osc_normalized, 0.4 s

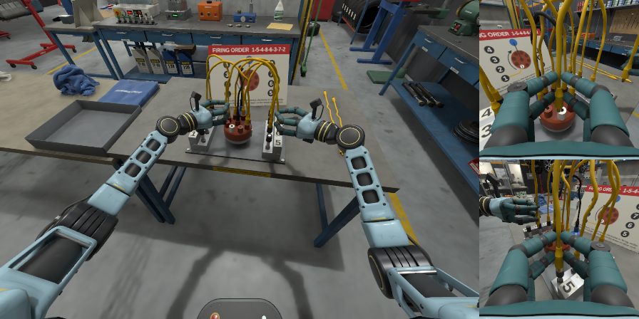R 643 -136 216, 67 73 -16, 74 -68 0, 3, tips 18 -10 130, 19 9 129, -19 12 131, -19 -13 131. L 707 54 209, 69 -72 -12, -72 -69 1, 4, tips 18 10 129, 19 -9 129, -19 -12 130, -19 12 130. Base. Head 0 49. Camera 132 0 589, 66 0 -75, 0 -100 0

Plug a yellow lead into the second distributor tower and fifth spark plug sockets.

[0.087, 0.090, -0.151, 0.080, -0.075, -0.092, 1.00, 0.000, 0.000, 0.000, 0.000, 0.000, 0.000, 0.000, 0.000, 0.000, 0.000, -0.006, 0.006, 0.174, -0.018, -0.118, -0.050, -0.045, 0.065, 1.00, 0.000, 0.000, 0.000, 0.000, 0.000, 0.000, 0.000, 0.000, 0.000, 0.000, 0.000, 0.000, 0.000, 0.000, 0.000, 0.000, 0.000]
